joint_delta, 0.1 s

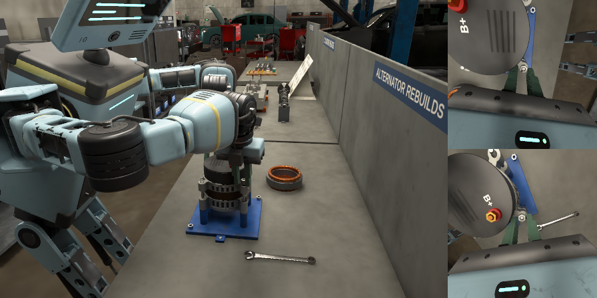R joints 119 38 -91 100 97 -80 -15, 517 -137 1001, 5 20 -98, 97 -23 1, 19. L joints 117 21 -88 107 98 -80 -17, 413 -5 1002, -5 -20 -98, -97 23 1, 19. Torso joints 436. Base. Camera 569 -885 1397, -12 92 -38, 99 12 -2

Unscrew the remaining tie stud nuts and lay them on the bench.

R499498505493506494464481 L512503491510496513536481 T499
